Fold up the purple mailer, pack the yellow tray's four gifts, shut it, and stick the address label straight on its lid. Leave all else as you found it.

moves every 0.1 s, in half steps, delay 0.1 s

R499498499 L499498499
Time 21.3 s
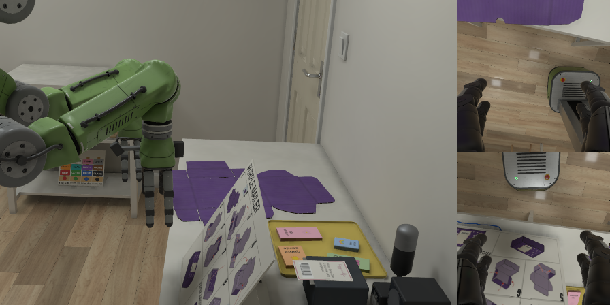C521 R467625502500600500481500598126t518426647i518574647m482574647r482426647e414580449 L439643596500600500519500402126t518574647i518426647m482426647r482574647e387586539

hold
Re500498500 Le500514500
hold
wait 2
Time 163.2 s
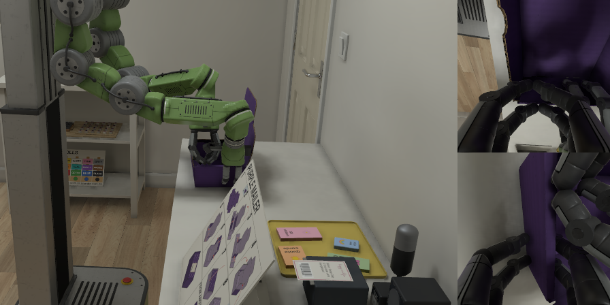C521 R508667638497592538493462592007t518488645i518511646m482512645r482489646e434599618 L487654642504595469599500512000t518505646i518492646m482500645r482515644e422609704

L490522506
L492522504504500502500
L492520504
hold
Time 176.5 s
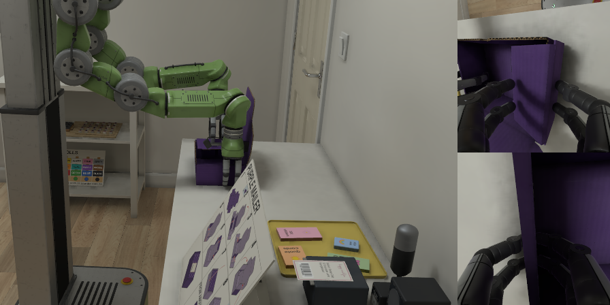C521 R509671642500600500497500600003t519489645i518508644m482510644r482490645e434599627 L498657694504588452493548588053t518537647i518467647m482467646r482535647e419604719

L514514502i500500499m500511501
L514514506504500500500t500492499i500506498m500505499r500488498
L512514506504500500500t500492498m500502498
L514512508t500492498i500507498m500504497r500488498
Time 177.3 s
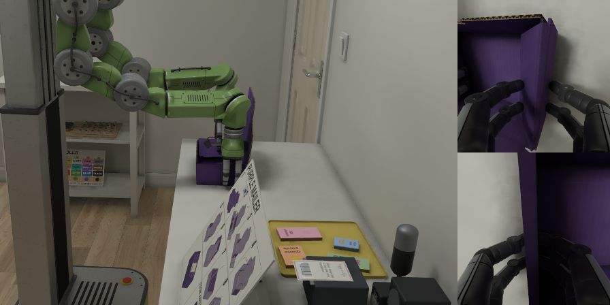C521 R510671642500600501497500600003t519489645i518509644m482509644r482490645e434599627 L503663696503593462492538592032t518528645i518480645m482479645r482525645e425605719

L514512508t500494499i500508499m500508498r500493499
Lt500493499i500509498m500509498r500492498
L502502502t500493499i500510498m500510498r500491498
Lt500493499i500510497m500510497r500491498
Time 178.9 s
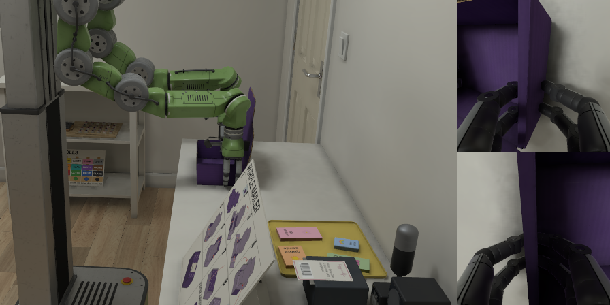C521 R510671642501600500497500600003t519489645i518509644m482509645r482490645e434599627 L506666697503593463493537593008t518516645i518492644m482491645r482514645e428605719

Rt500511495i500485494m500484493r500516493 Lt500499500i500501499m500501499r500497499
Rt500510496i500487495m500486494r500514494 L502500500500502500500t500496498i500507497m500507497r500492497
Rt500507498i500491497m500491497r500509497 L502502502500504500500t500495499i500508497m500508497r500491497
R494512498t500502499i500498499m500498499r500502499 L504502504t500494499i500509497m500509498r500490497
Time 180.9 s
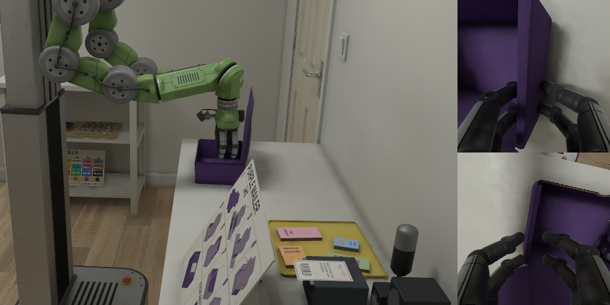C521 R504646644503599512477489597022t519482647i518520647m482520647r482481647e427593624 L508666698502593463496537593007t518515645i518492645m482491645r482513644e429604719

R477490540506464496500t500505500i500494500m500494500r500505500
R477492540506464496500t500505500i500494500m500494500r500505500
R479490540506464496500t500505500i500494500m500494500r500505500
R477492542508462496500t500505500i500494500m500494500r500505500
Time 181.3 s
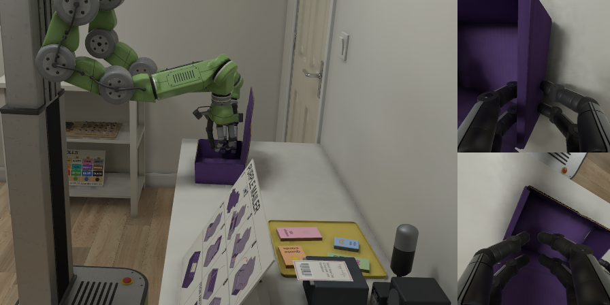C521 R499645653502599517451486586008t519488647i518513647m482513647r482487647e424594625 L508666699502593463496537593007t518515645i518492645m482491645r482513644e429604719

R477492542508462494500t500505500i500494500m500494500r500505500
R479494540508464494500t500505500i500494500m500494500r500505500
R481496540508464494500r500505500
R481498540506464494500t500504498i500493497m500493497r500506498
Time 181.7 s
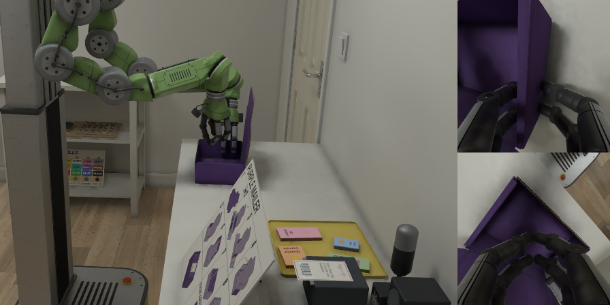C521 R495643662501597523429485569000t519493647i518507648m482507647r482492647e421595626 L508666699502593463496537593007t518515645i518492645m482491645r482513644e429604719

R481500542506464492500t499508496i500487494m500488494r500511495
R483502542506464492500t499505498i500492497m500493497r500506497
R483504542506464490500i500493497
R487506544504464490500
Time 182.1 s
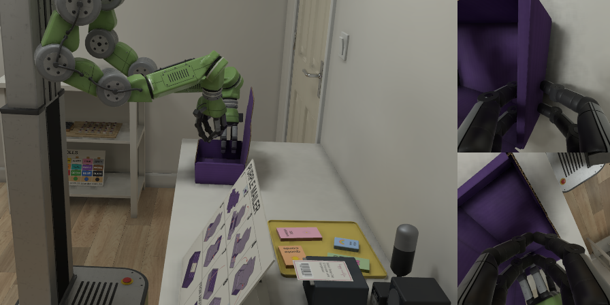C521 R491643671500596527412487547000t518494647i518506647m482505647r482493647e420596627 L508666699502593463496537593007t518515645i518492645m482491645r482513644e429604719

R487508544504464490500t500505498
R489510544504464490500t500504498r500505498
R489512544504464490500i500494497m500494498
R489512544504464488500
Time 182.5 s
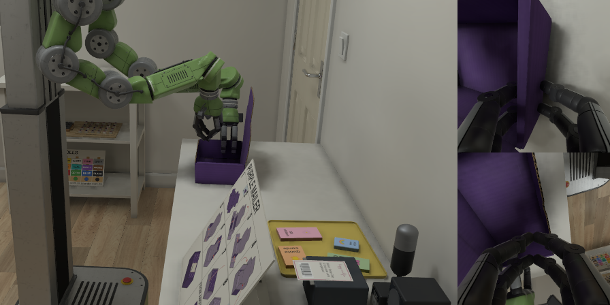C521 R489646681500596529402493521000t518494647i518506647m482505647r482493647e420598629 L508666699502593463496537593007t518515645i518492645m482491645r482513644e429604719

R489514544504466488500m500495497
R493524546504478492500t500503498m500495497 Lt500497500i500510495m500510496r500492497
R495530544502488496500
R496520528r500504498
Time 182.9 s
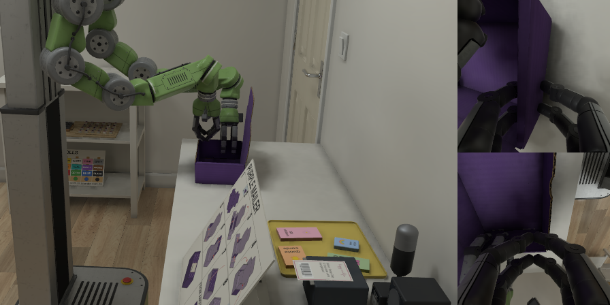C521 R487650691500595531400500501000t518494646i518506647m482506647r482493647e421600632 L508666699502593463496537593007t518515645i518493644m482491645r482513644e429604719

R498506510i500495498
Rm500495498
hold
hold
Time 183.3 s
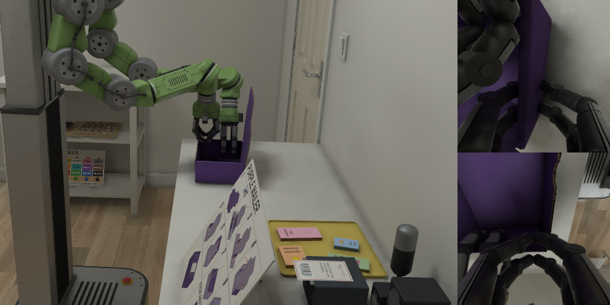C521 R487652694500595531400500500000t518493646i518506647m482505646r482493646e422601634 L508666699502593463496537593007t518515645i518493644m482491645r482513644e429604719

hold
R500498498t500503499m500496498
Rr500504498
Ri500496498
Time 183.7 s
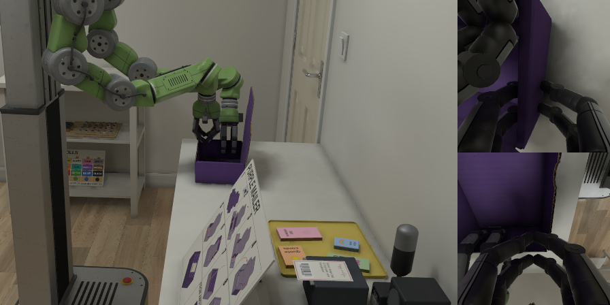C521 R487652693500595531400500500000t518493646i518506647m482506646r482493646e422601634 L508666699502593463496537593007t518515645i518493644m482491645r482513644e429604719

Rt500503498
hold
Rt500502498
R498506500
R494518502i500496498
R492524502r500503498
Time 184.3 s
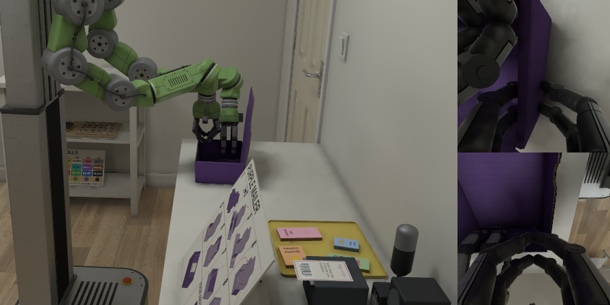C521 R487652693500595531400500500000t518493646i518506647m482506646r482493646e422601634 L508666699502593463496537593007t518515645i518493644m482491645r482513644e429604719

R494524500
R492528494
R490536494m500497499
R490542494
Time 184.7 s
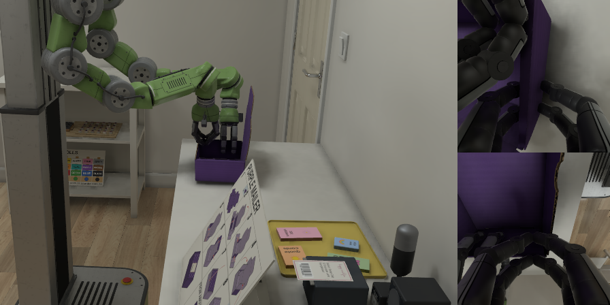C521 R487655694501595532400501500000t518493646i518506646m482505645r482492645e421602633 L507666699502593463496537593007t518515645i518493644m482491645r482513644e430604719

R488550492
R486554494i500498499
Rt500503499
Rt500503499m500498501
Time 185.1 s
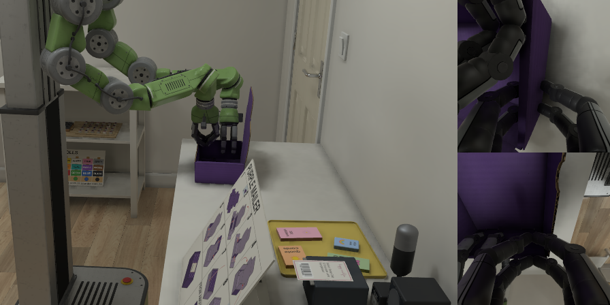C521 R487655693502594534400502500000t518492646i518504646m482505643r482493643e420603632 L507666698502593463496537593007t518515645i518493644m482491645r482513644e430604719

Rr500503501
Ri500499499r500502501
Lt500497499m500511495r500493498
Rt500502498
Lt500499499i500505497m500505497r500497499
Rt500502499i500500499m500499502 Lt500500501i500500501m500499500r500499500
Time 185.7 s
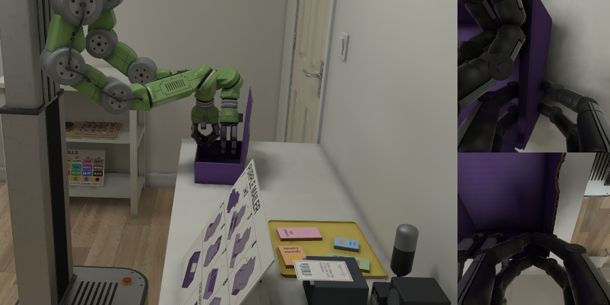C521 R487655693502594534400502500000t518491646i518504645m482505643r482492643e420603632 L507666698502593463496537593007t518515645i518493644m482491645r482513644e430604719

Ri500501500 Lt500501500i500499500r500501500
Lt500502500i500498500m500499500r500502500
Rr500502502 Lt500502500i500498499m500498500r500502500
Lt500503500i500497500m500497500r500503500
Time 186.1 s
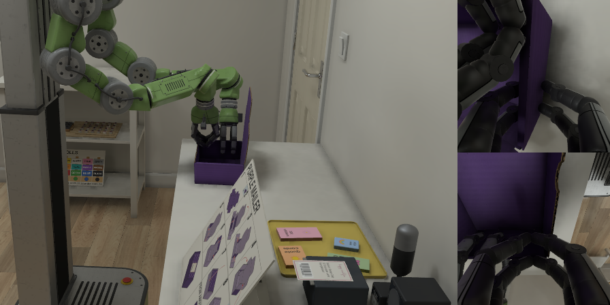C521 R487656693502594534400502500000t518491646i518503644m482505643r482492643e420603632 L507666698502593463496537593011t518518645i518491645m482489646r482515645e430604719

Rr500501502 Lt500507501i500489501m500489501r500508501
Rm500500502 Li500488502r500509502
Lt500503501m500492501r500506502
Li500494501m500496500
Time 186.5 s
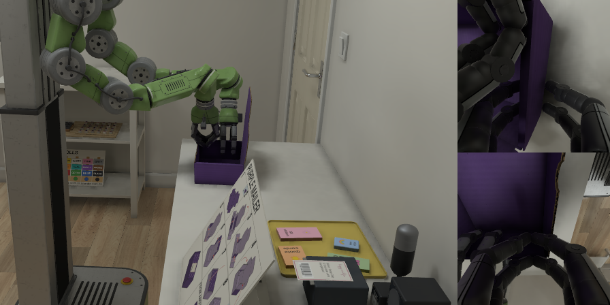C521 R487656693502594534400502500000t518491646i518503644m482505643r482492643e421603632 L507666698502593463496537593028t518524646i518480646m482479646r482523646e430604719

Rt500502499
hold
R488538498 Lm500499500
R492516498
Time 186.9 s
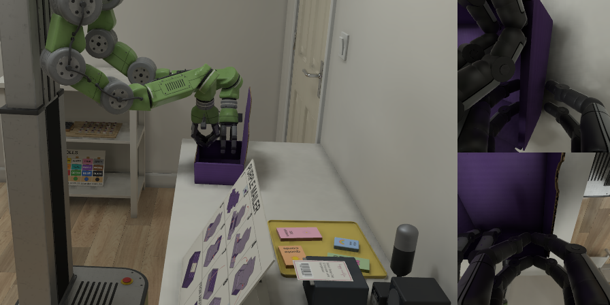C521 R487656693502594533400502500000t518491646i518503644m482505643r482492643e421603632 L507666698502593463496537593031t518524647i518477647m482477646r482524647e430604719

R494494498m500501502r500500502
R498474500m500501501r500500501
R500466502
R500476500t500507496i500491495m500492495r500509495
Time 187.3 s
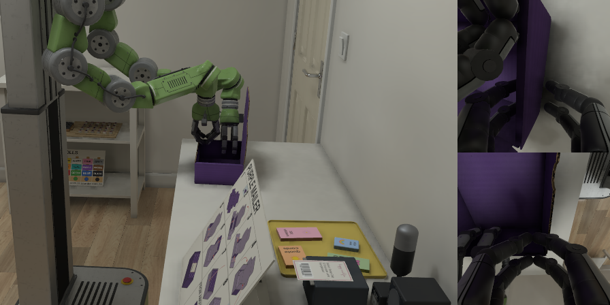C521 R487652693500595531400500500000t518492645i518506645m482506645r482491645e421602633 L508666699501593462496538593031t518524647i518477647m482476646r482524647e430605720

Rt500494501i500506502m500507502r500493502
Rt500495501i500504502m500505502r500495502
Rm500505502r500495502
Rt500498501i500500501
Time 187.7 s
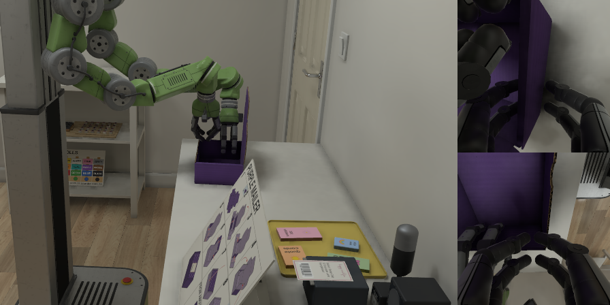C521 R487650693500595531400500500005t518488646i518509646m482510646r482488646e422601633 L507666699502593463496537593031t518524647i518477647m482476646r482524647e429604720

Ri500498500m500500501r500501500
Rt500500501m500499500 L498500498
Rt500503498i500493496m500495497r500505497
Rt500517491i500475485m500476486r500524487
Rt500528483i500462471m500462472r500537473
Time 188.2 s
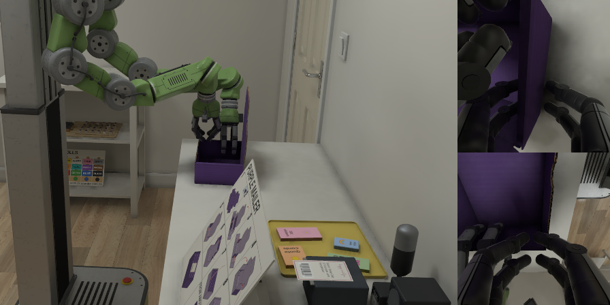C521 R487651693500595531400500500002t518488646i518506646m482509646r482489646e422601633 L508666698502593463496538593031t518524647i518477647m482476646r482524647e429604719

Rt500526483i500466472m500465473r500535474
Rt500519489i500474481m500474482r500526483
Rt500512493i500482488m500483489r500517490
Rt500505497i500491495m500492495r500508496
Rt500498500i500501500m500501500r500498500
Rt500495501i500506502m500506502r500494502
hold
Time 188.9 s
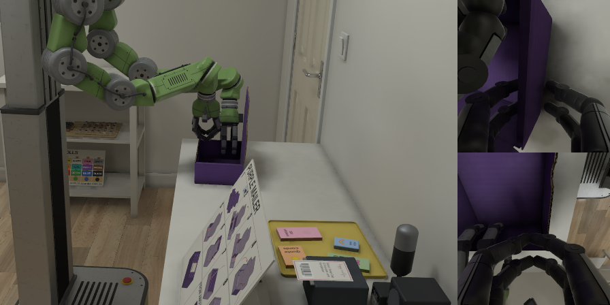C521 R487651693500595531400500500000t518489644i518501643m482505643r482493643e422601633 L508666698502593463496538593031t518524647i518477647m482476646r482524647e429604719

Rt500504498i500496498m500495498r500505498
Rt500519491i500476485m500475486r500525486
Rt500529482i500463470m500462471r500538472
Rt500523486i500469475m500469476r500532477
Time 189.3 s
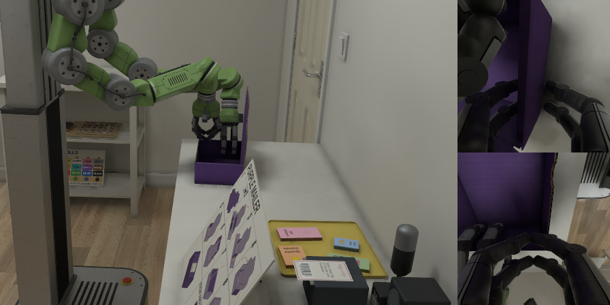C521 R487651693500595531400500500000t518490643i518501643m482505643r482493643e422601633 L508666698502593463496538593031t518524647i518477647m482476646r482524647e429604719

Rt500516490i500477484m500477484r500523485
Rt500509495i500486491m500486492r500514492
Rt500502498i500495497m500495497r500505497
Rt500496501i500504502m500505502r500495502
Rt500494502i500507503m500507503r500493503
Ri500506503m500506502
